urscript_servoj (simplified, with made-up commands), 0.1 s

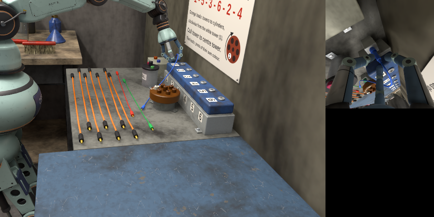R joints -24 66 39 -32 66 89, 716 189 118, 31 -38 -87, 52 -71 49, 27, tips 0 -22 146, 19 10 146, -19 11 146. Torso joints 322. Base. Camera 192 -1217 552, 30 86 -42, 95 -29 8
servoj([-0.4164, 1.1569, 0.6828, -0.5664, 1.1574, 1.5577])
rq_move(206)
set_thumb([0.000, -0.022, 0.146])
set_index([0.019, 0.010, 0.146])
set_middle([-0.019, 0.011, 0.146])
set_torso([0.322])
set_base([0.000, 0.000, 0.0000])

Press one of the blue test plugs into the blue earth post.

rq_move(220)
set_thumb([0.000, -0.018, 0.146])
set_index([0.016, 0.008, 0.146])
set_middle([-0.015, 0.009, 0.146])
